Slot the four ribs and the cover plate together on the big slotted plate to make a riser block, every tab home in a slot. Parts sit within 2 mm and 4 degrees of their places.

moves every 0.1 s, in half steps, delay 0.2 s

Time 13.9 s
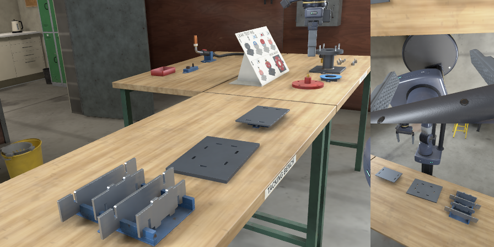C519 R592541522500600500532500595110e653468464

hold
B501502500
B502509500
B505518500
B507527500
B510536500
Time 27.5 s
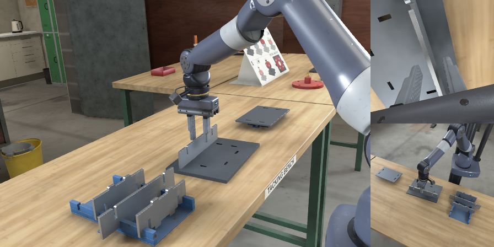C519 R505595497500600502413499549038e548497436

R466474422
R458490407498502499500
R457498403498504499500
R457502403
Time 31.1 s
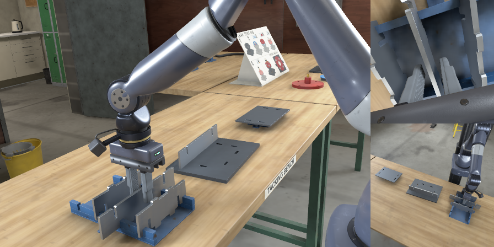C519 R470599422500600500417500556026e533488400

hold
hold
hold
R502500501
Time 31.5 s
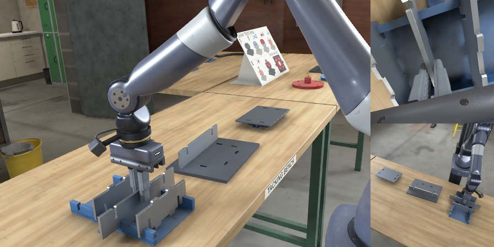C519 R471599422500600500417500556006e533488400

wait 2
R502484501
R502464501
R502430501
R505406506
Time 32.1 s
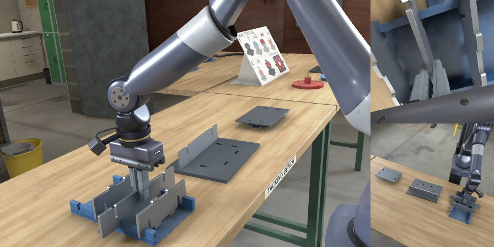C519 R471597422500600500417500556006e533487400

R522408524
R542428545500498500500
R560464563
R569490574500498500500
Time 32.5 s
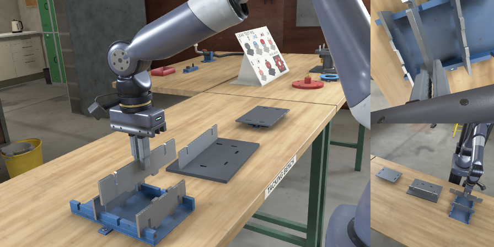C519 R474580425500600500417500556006e542481398

R571502579499496502500
R575504580
R576504579500498500500
R572502577503498499500
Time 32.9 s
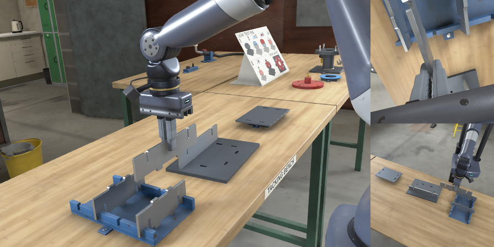C519 R488578442500600499416500554006e550478402

R573502580503496499500
R570502577500496500500
R573504580
R571504579500498500500
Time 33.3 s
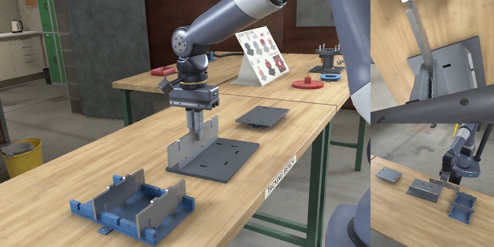C519 R504580459500600500414500552006e556477408

R570508577
R569518574502498501500
R555542557
R539560542501498498500
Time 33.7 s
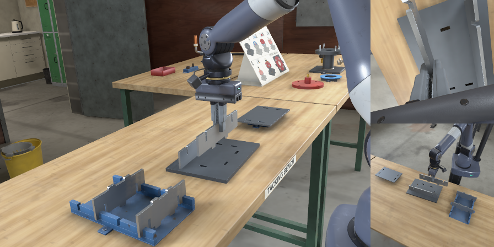C519 R520582477500600499414500550006e561479417

R519556521501498498500
R506538506
R501516498
hold
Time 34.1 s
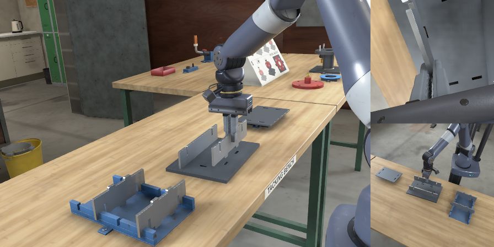C519 R527594485500600500413500549006e561484426

R501496498
hold
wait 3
R499496496
hold
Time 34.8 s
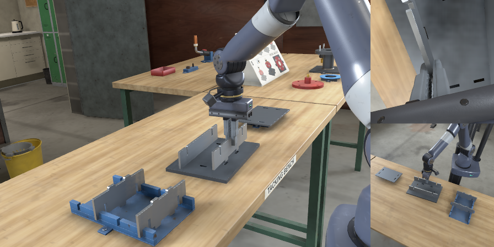C519 R527596485500600500413500549006e560485427

hold
hold
R504498501
R504500501
R504502501
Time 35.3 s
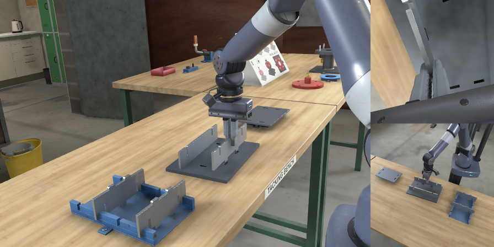C519 R527596485500600500413500549006e560485427

R503504499
R503504499
R501502498
hold
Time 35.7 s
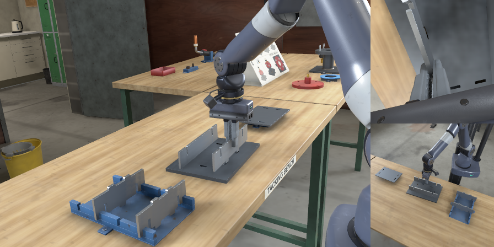C519 R528597485500600500413500549006e560485428

R498498499
hold
R497498501
R500498500502500501500
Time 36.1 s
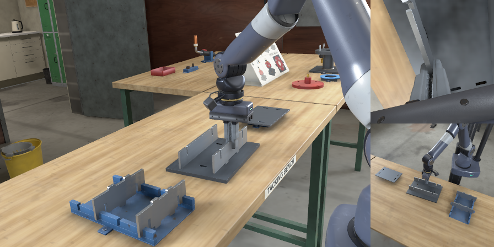C519 R527598485500600500413500549006e560486428

R501500498
R501502498
R501504498
hold
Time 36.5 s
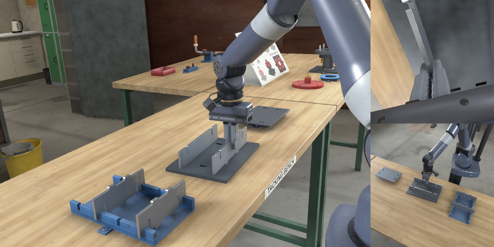C519 R527599485500600501413500549006e559486429

hold
R502500501500500500514
hold
hold
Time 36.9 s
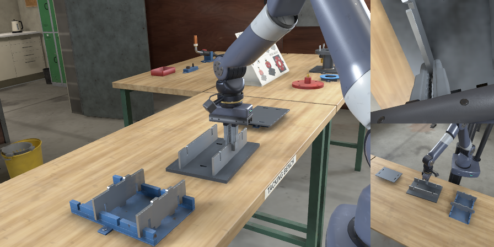C519 R527600485500600501413500549006e559486429

hold
R501500498
hold
hold
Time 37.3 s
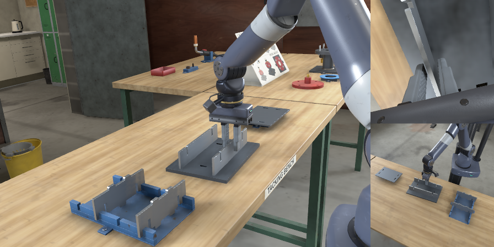C519 R527600485500600501413500549020e559486429

R501484498500500500518
R501464498
R492436491
R479424481
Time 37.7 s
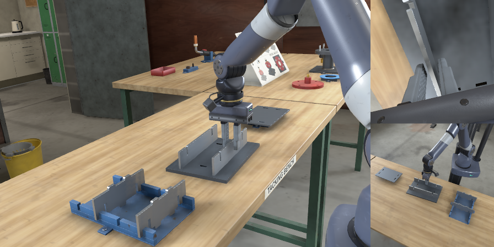C519 R527598485500600501413500549025e559486429

R451442462500502500500
R428474444
R418496434500502500500
R417500432500504500500
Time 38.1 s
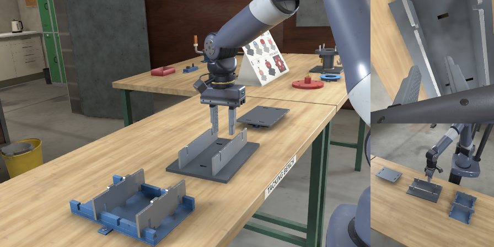C519 R519585479500600501413500550038e561481421

R417500432
R415502431499502502500
R418502434497504501500
R414502433
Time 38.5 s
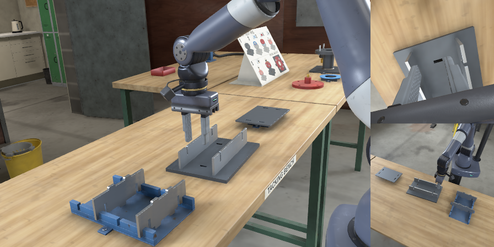C519 R501585464500600501414500552038e553481415

R416502434500502500500
R417500432500502500500
R418500434499504502500
R418502434
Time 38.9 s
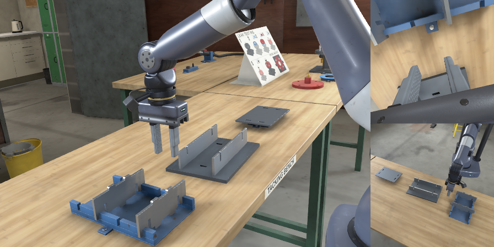C519 R482586449501600501416500553038e544484410

R418502434499502502500
R426502441
R448510458499502502500
R474516477
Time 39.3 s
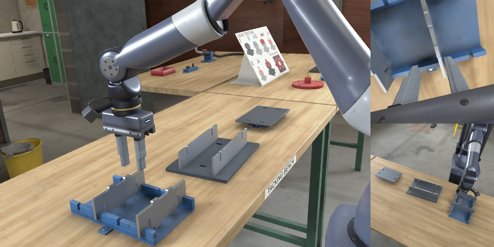C519 R463586434500600500417500555038e534488405

R492510493
hold
hold
hold
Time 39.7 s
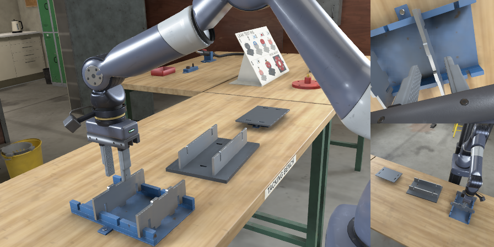C519 R458589429500600500417500556038e529492403

hold
hold
R504498501
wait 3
R502510501
R502522501500500500488
